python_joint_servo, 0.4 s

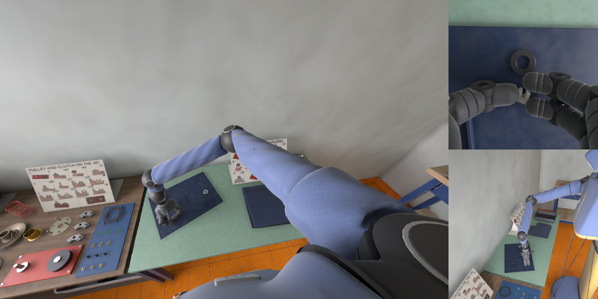R joints 71 1 -111 85 -69 -13 71, 581 171 797, -8 -3 -100, -24 97 0, 5, tips 0 -16 159, 15 9 159, -15 14 160. Torso joints 915. Base. Camera 137 -26 1735, 69 -21 -69, -29 -96 0
arm.servo_j([1.237, 0.022, -1.940, 1.483, -1.203, -0.224, 1.234])
arm.gripper.move(0.005)
arm.move_thumb(0.000, -0.016, 0.159)
arm.move_index(0.015, 0.009, 0.159)
arm.move_middle(-0.015, 0.014, 0.160)
torso.move(0.915)
base.move(0.000, 0.000, 0.000)

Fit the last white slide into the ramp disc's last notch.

arm.servo_j([1.247, 0.026, -1.930, 1.501, -1.216, -0.221, 1.246])
arm.gripper.move(0.000)
arm.move_thumb(0.000, -0.013, 0.157)
arm.move_index(0.015, 0.010, 0.159)
arm.move_middle(-0.015, 0.010, 0.159)
